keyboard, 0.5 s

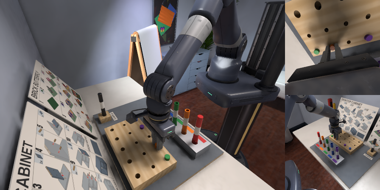R 39 408 341, 0 100 0, -50 0 86, 17. Base. Camera 471, -2 52 85, 100 3 0

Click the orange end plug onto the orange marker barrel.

> d5 r22 w3 x17
